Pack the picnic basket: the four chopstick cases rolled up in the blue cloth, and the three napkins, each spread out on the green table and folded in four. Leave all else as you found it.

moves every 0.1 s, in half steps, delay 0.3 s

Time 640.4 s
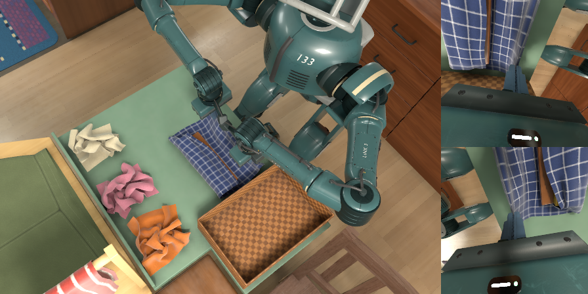C565 R507787412512599509421515441002e461723470 L533789375512599509579485560002e585725323

R476490482508500489500 L477492483508500486500
R476492482509500487500 L477494483509500484500
R476494482511500485500 L476496482511500485500e477504508
R474496481511500485500 L476496482509500487500e476502509
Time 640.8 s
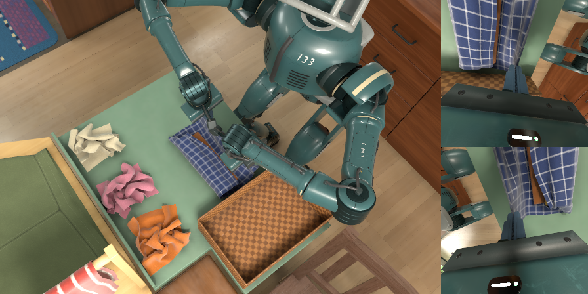C565 R503783408520597515422525442002e462724468 L529785372519597515577476559002e582725324

R474500481511500485500 L477498483509500487500e473508510
R475502484511500485500 L477502483511502485500e469510512
R475506484511500485500 L477504483511500485500
R475508484511500488500 L479506485511500485500
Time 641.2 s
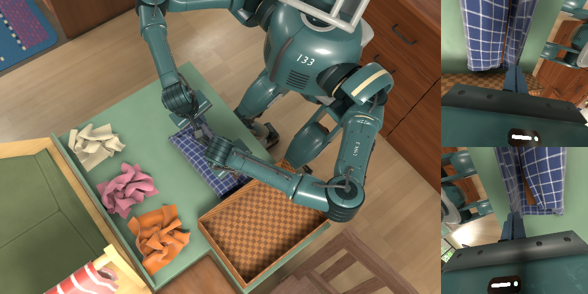C565 R497782404530593522426537444002e462727464 L524784368530593523574463556002e576726326

R477510483511500488500 L480510483509500487500
R476512482509500487500 L480512483509500487500
R477516483509500487500 L481512486508500486500
R478518486509500487500 L481514486508500486500
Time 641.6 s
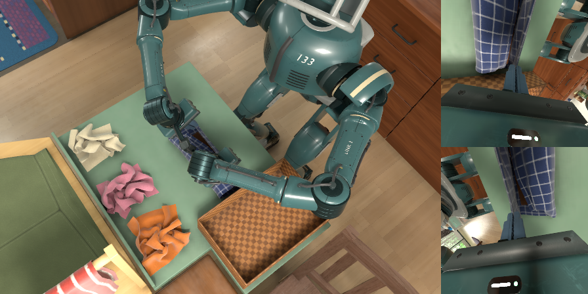C565 R492782400539588529430548447002e464730458 L520784365538588529570452553002e569729328

R479520487509500487500 L482516487509500487500
R482522487508500489500 L484518488508500489500
R485522489508500493500 L488518489506502492500
R486520492506500495500 L492518491505502494500
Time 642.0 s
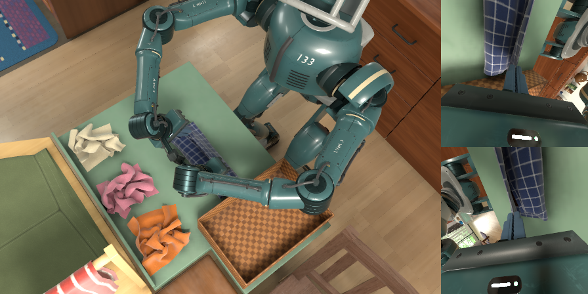C565 R487786396548580536436560452002e467735451 L515787361548580536564440548002e562733332

R491514496504500495500 L494512495502500494500
R494510498502500497500 L495508496501500496500
hold
R500502500
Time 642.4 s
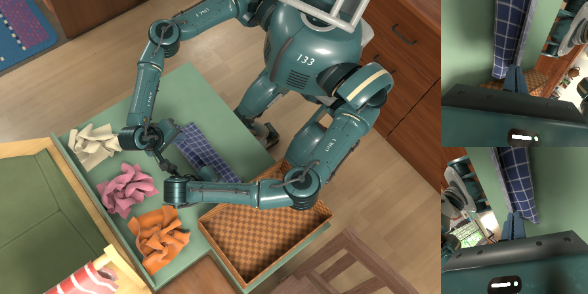C565 R484790393553574540440567456002e471740444 L512791359553574541560433544002e557738336

hold
hold
R498500499 L500500497
R497500498 L498502496
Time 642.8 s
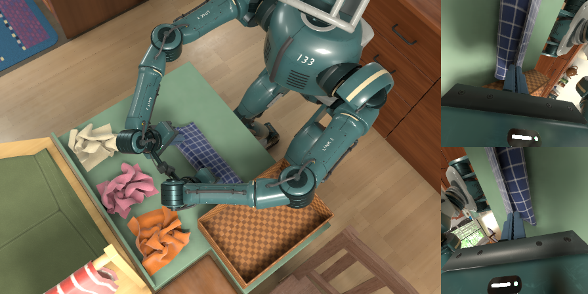C565 R483791393555573541441568456002e473742443 L511792359555573541558432544002e555739337

R494502498 L495502496
R492504497 L494502495
R494504495500498500500 L492502494
R494502495 L494502495
R494502498 L495502496
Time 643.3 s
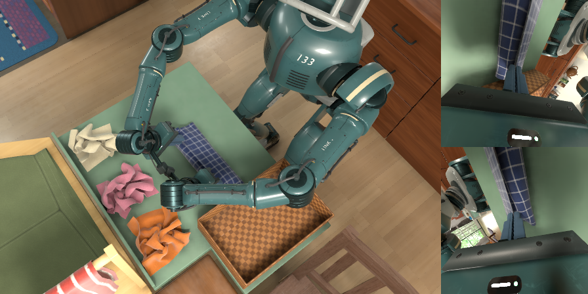C565 R482791393555573541441568457002e473742442 L511792358554573541558432544002e555739337

R497502498 L497502498
hold
L500500497
hold
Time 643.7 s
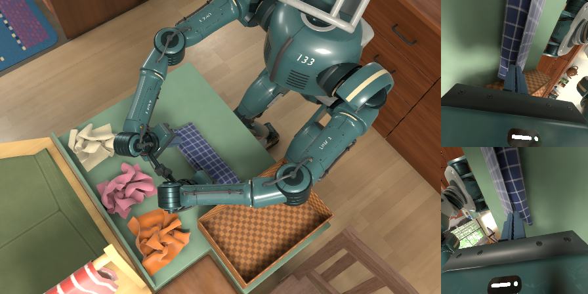C565 R481792392554573541442568456002e475742440 L509792357555573541558432544002e553740339

L500500500
R499500502500500500510 L500500500500500500510
R499500502500500500505 L500500500500500500505
R500498500 L500498500500500500504
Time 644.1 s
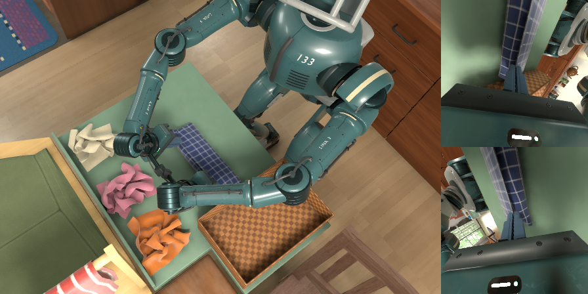C565 R481792391554573541441568456002e475742439 L509792357555573541558432544002e553740339

R501496498499500502500 L500496500499500502500
R501494498498500503514 L499496502498500503511
R500494500 L499496502
R497496500499500502513 L500494500499500502500
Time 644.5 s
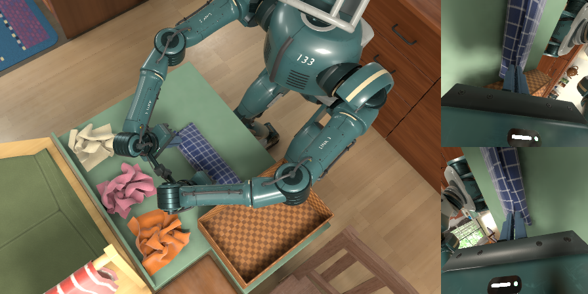C565 R481792392554573541441568456003e475742440 L509792357555573541558432544007e553740339

R500498500499500502500 L501496498499500502500
R500498500499500502500 L500498500
hold
L500500500500500500503
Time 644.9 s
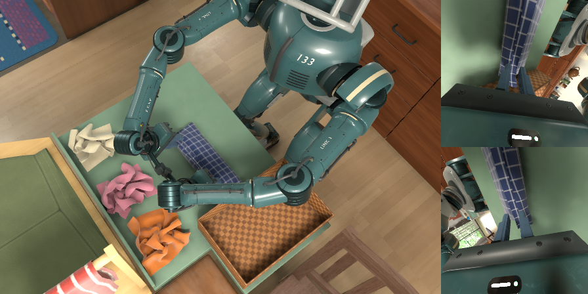C565 R481791392553575540440567455020e474741440 L509791357553574540559433545018e553739338

hold
hold
hold
hold
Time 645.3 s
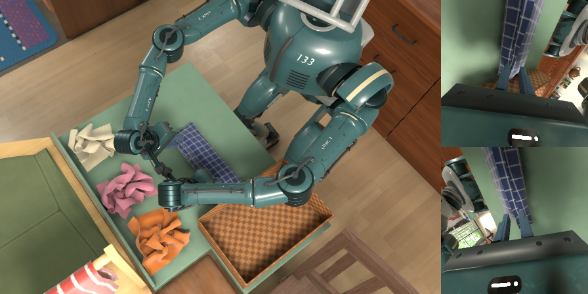C565 R481791392552575540440566455020e474741441 L509791357553575540560434545021e554739338

hold
R500500500498500503500 L500500500498500503500
R500498500495500506500 L500498500494500508500
R498496499491500513500 L498496499491500513500e521478485
R498496499487500518503 L498496499487500518500
R498496499483500520500 L497496500486500519500
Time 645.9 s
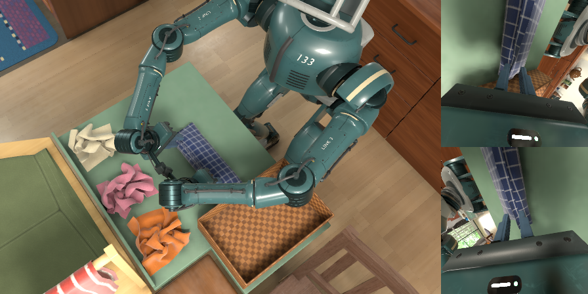C565 R481791392551576539439564454020e473741441 L509791357552576539561435546021e554738338

R498498499483500520500 L497498500486500522500
R498498499485500521500e485470531 L500498500486500522500
R501500498485500521500 L501498498485500521500e533476482
R501498498485500521500 L500498500485500521500
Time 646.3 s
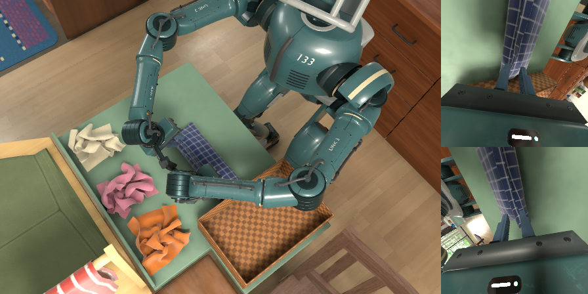C565 R480790391541586530431551448023e469736448 L508790357541586531569449552021e559734334

R500500500485500521500 L499500502485500521500
R502500501485500521500 L502502501485500521500
R503502502485500521500 L503502502485500521500
R505502504485500521500 L503502502485498521500
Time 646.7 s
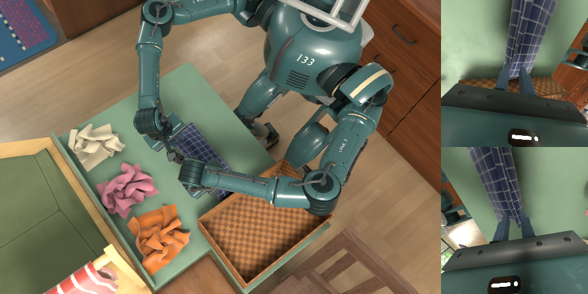C565 R481790391526594520425533443023e466730454 L509790357526594520575467557021e566729330

R503506502485500521500 L503504502485500521500
R502510501486500519500 L502508501486500519500
R502512501488500516500 L502514501490500517500
R502510501493500510500 L500512500495500511500
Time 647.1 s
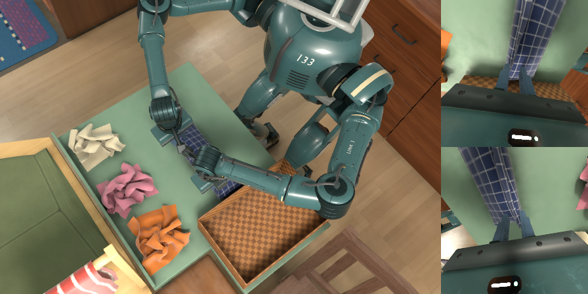C565 R481791392510599508421513440023e464727460 L509791357511599508579487560021e572727327

R500508500496500505500 L500508500496500505500
Le499494502
L500502500
L500500500
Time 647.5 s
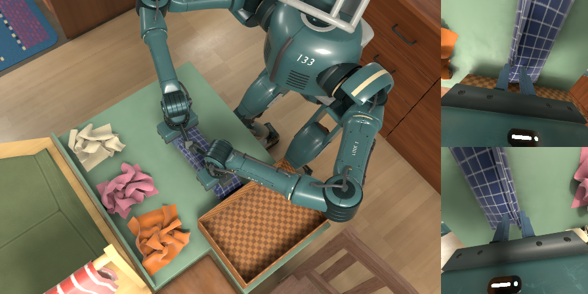C565 R482793392500600501420501440023e463725463 L509793357500600501580499560021e576726326

hold
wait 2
R497500498 L497500498
R494500495 L494500495
R489500492 L489500492
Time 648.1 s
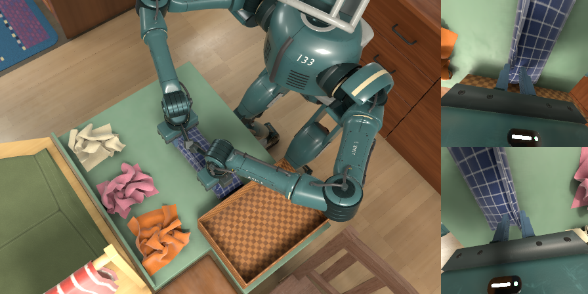C565 R481793392500600500420500440023e463725463 L509793357500600500580500560021e576726326

R487500491 L487500491
R485500489 L485500489
R485502489 L485500489
R484502491 L485502489
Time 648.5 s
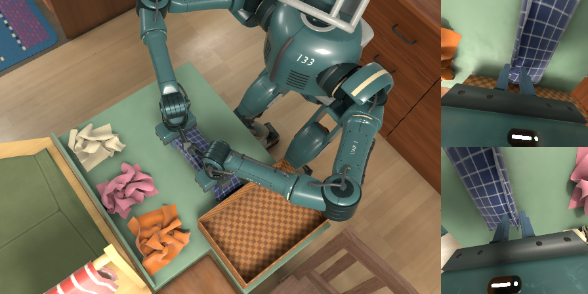C565 R480793391500600500420500440023e463725463 L508793356500600500580500560021e575726326

R485502489 L485502489
R487504491 L487506491
R489508492 L489510492
R492514494 L492514494
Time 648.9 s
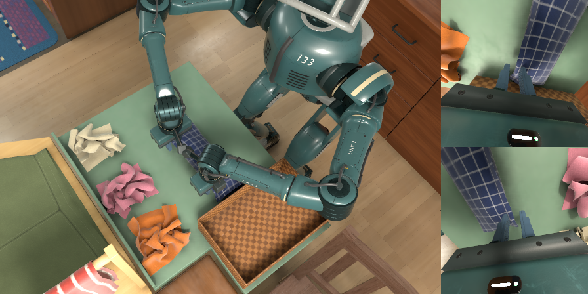C565 R476794388500600500420500440023e463726461 L505794353500600500580500560021e574727327

R495516496 L495514496
R498514499 L498514499
R500510500 L500510500
R500506500
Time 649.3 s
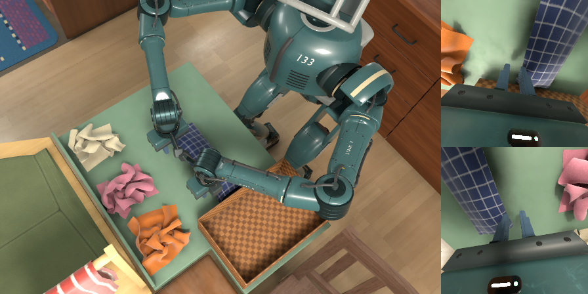C565 R475796387500600500420500440023e464728460 L502796352500600500580500560021e572728327

L500502500
hold
hold
R497498498 L497498498
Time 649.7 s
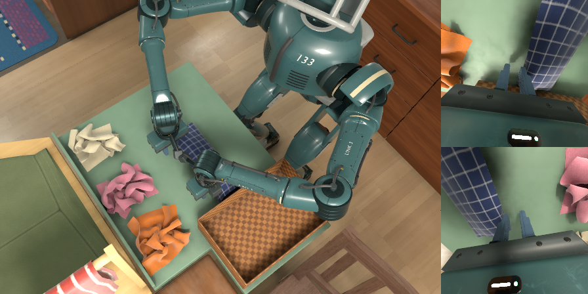C565 R474798387500600500420500440023e464729459 L502798352500600500580500560021e572729327

R490496493 L492496494
R485490489 L485490489
R483482490 L484482488
R486468499 L488468493e492478507
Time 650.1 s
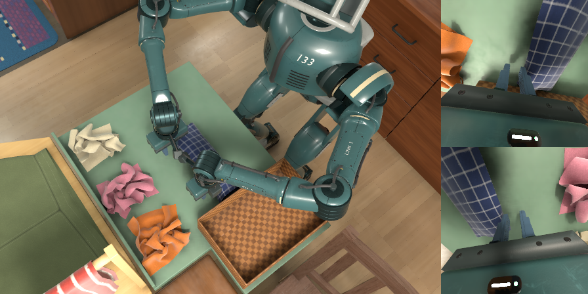C565 R474797386500600500420500440023e464729459 L502797351500600500580500560021e572729327

R487458508 L494456498e499474504
R487454518 L496456502e499476504
R485458524 L498464503500500500503e500484503
R482468531 L500474507
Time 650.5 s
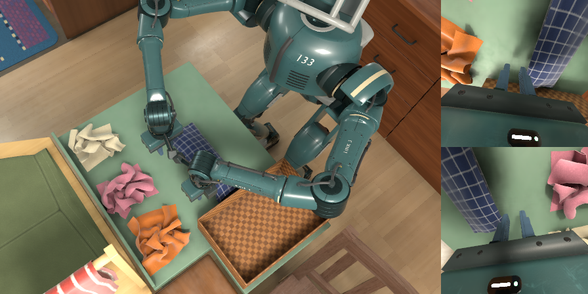C565 R471792385500600500420500440023e464727459 L499792350500600500580500560021e570727328

R480476537 L502482511500500500506
R479482542 L504488515
R480486545500500500503 L504492518500500500509
R480488545 L504494518
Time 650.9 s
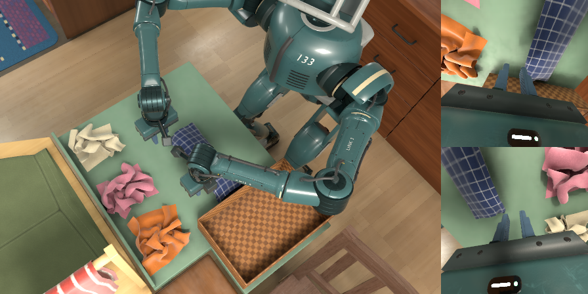C565 R467784391500600500420500440023e463723464 L499785351500600500580500560028e570723329

R480492545500500500504 L504496518500500500511
R482496541 L504496515
R486498537 L505498514500500500512
R488498526 L503500510
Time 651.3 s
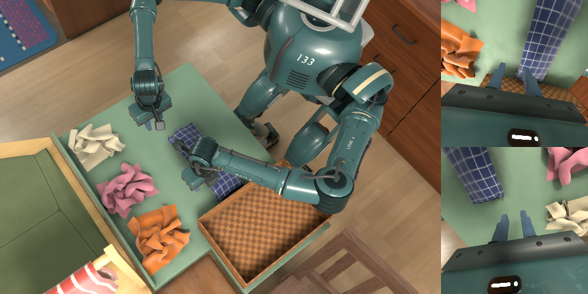C565 R462781400500600500420500440028e461722474 L500783355500600500580500560043e570722329

R494500515 L501500506
R498500506
R499500502500500500503
hold
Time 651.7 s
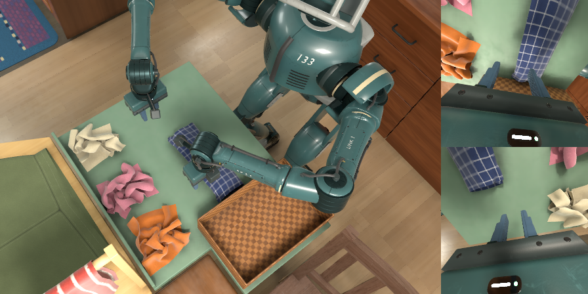C565 R459781407500600500420500440028e460722482 L500783357500600500580500561060e570722329

hold
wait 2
R499500502 L501500506
R496498502500498500500e502492501 L499500514500500500504
R491496506500494500500 L500502527
